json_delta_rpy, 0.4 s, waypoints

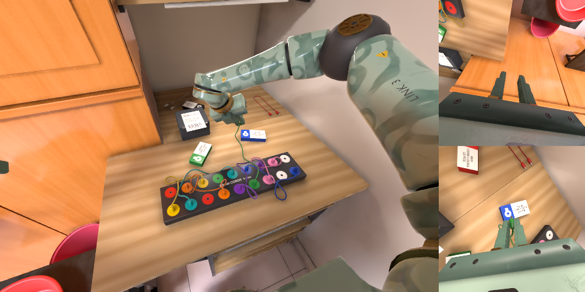R 600 -260 108, 16 -57 -81, -45 -77 46, 11. L 452 273 266, 50 0 -87, 0 100 0, 26. Base. Head -20 47. Camera 179 -27 485, 64 -24 -73, -34 -94 0

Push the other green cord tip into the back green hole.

{"right": {"position": {"x": -52.2, "y": 50.6, "z": 0.0}, "rotation": {"roll": 8.6, "pitch": 21.8, "yaw": 18.9}, "grip": 0.00}, "left": {"position": {"x": -0.2, "y": 0.0, "z": 0.2}}, "base": {"forward": 0.1, "left": 0.0, "turn_left": 0.0}}
